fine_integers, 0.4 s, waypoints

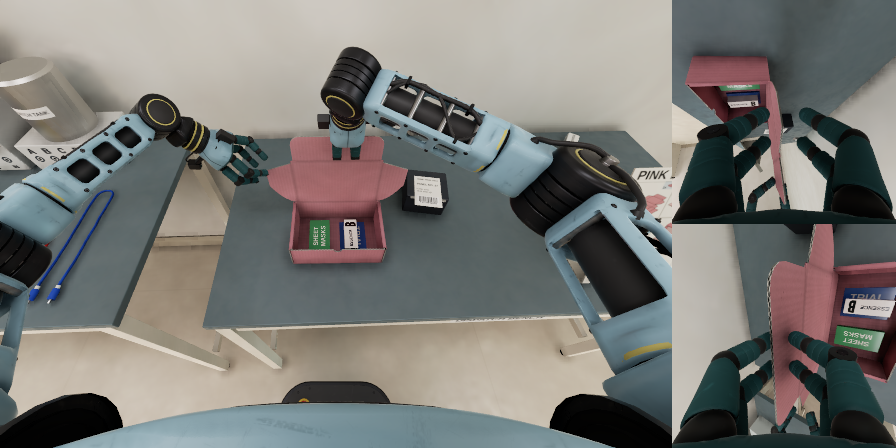R 607 -18 1082, 53 0 -85, -85 -1 -53, 9, tips 18 -13 131, 19 12 131, -19 13 131, -19 -14 131. L 607 190 1008, 22 -63 -75, 98 14 16, 30, tips 19 23 131, 19 -23 131, -19 -23 131, -19 23 131. Base. Head 0 55. Camera 127 1 1461, 57 0 -82, 0 -100 0
60695,-1833,108223,-19178,18931,-5443,937,1846,-1328,13126,1857,1229,13147,-1857,1331,13127,-1857,-1435,13106,60683,19048,100833,16687,18153,-4447,2975,1866,2321,13091,1857,-2274,13109,-1857,-2291,13133,-1857,2280,13101,0,0,0,13,9603

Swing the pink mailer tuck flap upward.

58083,-1895,107768,-18003,17760,-6976,0,1846,-1024,13138,1857,628,13147,-1857,638,13128,-1857,-800,13107,60677,19055,100834,16689,18158,-4446,2987,1866,2315,13173,1857,-2311,13118,-1857,-2329,13141,-1857,2333,13120,-3,2,1,34,9587
